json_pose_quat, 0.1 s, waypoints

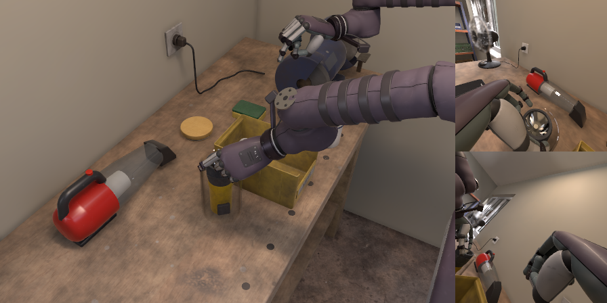R 690 -239 1170, 50 61 -62, 40 47 79, 0, tips 22 46 89, 16 42 140, 6 35 80, -9 32 70, -22 31 63. L 688 66 1058, 59 -29 -75, -45 -89 -2, 49, tips 16 3 140, 15 -84 141, 7 -37 66, -9 -36 58, -23 -35 53. Camera 309 670 1725, 38 -64 -67, -86 -51 0
{"right": {"position": [0.690, -0.239, 1.170], "rotation": [0.149, 0.307, 0.845, 0.412], "gripper": 0.000, "thumb": [0.022, 0.046, 0.089], "index": [0.016, 0.042, 0.140], "middle": [0.006, 0.035, 0.080], "ring": [-0.009, 0.032, 0.070], "little": [-0.022, 0.031, 0.063]}, "left": {"position": [0.688, 0.066, 1.058], "rotation": [0.074, 0.909, -0.222, 0.344], "gripper": 0.049, "thumb": [0.016, 0.003, 0.140], "index": [0.015, -0.084, 0.141], "middle": [0.007, -0.037, 0.066], "ring": [-0.009, -0.036, 0.058], "little": [-0.023, -0.035, 0.053]}}

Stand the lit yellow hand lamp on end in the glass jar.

{"right": {"rotation": [0.145, 0.308, 0.848, 0.406], "index": [0.016, 0.042, 0.141], "middle": [0.006, 0.034, 0.081]}, "left": {"position": [0.686, 0.067, 1.077], "rotation": [0.080, 0.910, -0.219, 0.344], "gripper": 0.058, "thumb": [0.015, 0.012, 0.139], "index": [0.015, -0.092, 0.141], "middle": [0.007, -0.034, 0.075], "ring": [-0.009, -0.033, 0.067], "little": [-0.022, -0.033, 0.059]}}
